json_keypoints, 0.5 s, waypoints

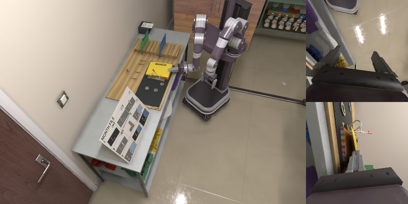R 484 -125 53, 77 -63 -8, 11 1 99, 1. L 403 230 113, 0 0 -100, 0 100 0, 94. Base. Camera 1416 864 1482, -34 -47 -81, -75 65 -6
{"right": {"points": [390.8, -49.9, 62.7, 482.4, -125.5, 43.1, 484.7, -125.2, 63.4]}, "left": {"points": [403.3, 229.7, 233.0, 403.0, 286.7, 113.0, 403.0, 172.7, 113.0]}, "base": [0.0, 0.0, 0.000]}

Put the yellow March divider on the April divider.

{"right": {"points": [391.1, -49.4, 60.2, 482.6, -124.4, 38.1, 485.0, -124.7, 58.0]}, "left": {"points": [403.2, 229.7, 233.0, 403.0, 286.9, 113.1, 403.0, 172.9, 112.9]}, "base": [0.2, 0.1, 0.000]}
